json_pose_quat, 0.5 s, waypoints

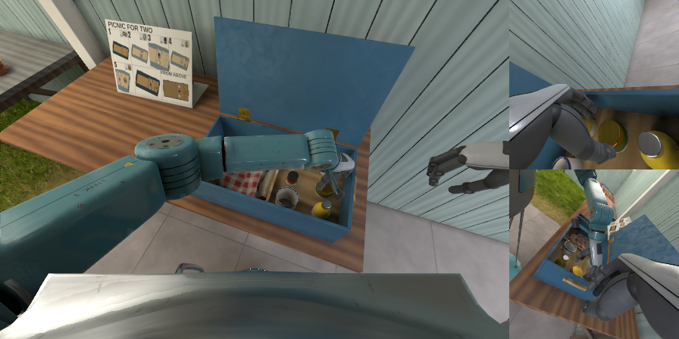R 300 -389 281, 1 0 -100, 58 82 1, 19, tips 16 31 124, 21 66 125, 4 65 125. L 397 -227 123, 0 0 -100, -51 86 0, 62, tips 15 -8 125, 22 -85 126, 4 -85 126. Base. Head 0 57. Camera 113 0 629, 54 0 -84, 0 -100 0
{"right": {"position": [0.300, -0.389, 0.281], "rotation": [0.004, 0.302, 0.953, 0.002], "gripper": 0.019, "thumb": [0.016, 0.031, 0.124], "index": [0.021, 0.066, 0.125], "middle": [0.004, 0.065, 0.125]}, "left": {"position": [0.397, -0.227, 0.123], "rotation": [0.000, -0.264, 0.965, 0.000], "gripper": 0.062, "thumb": [0.015, -0.008, 0.125], "index": [0.022, -0.085, 0.126], "middle": [0.004, -0.085, 0.126]}, "base": [0.000, 0.000, 0.000], "head": [-0.001, 1.001]}

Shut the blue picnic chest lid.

{"right": {"position": [0.330, -0.354, 0.291], "rotation": [0.000, 0.353, 0.936, 0.001], "gripper": 0.022, "thumb": [0.015, 0.028, 0.124], "index": [0.022, 0.065, 0.125]}, "left": {"position": [0.411, -0.174, 0.193], "rotation": [0.001, -0.270, 0.963, 0.000], "gripper": 0.065, "thumb": [0.015, -0.007, 0.125], "index": [0.021, -0.086, 0.126], "middle": [0.004, -0.087, 0.126]}, "head": [-0.003, 0.998]}
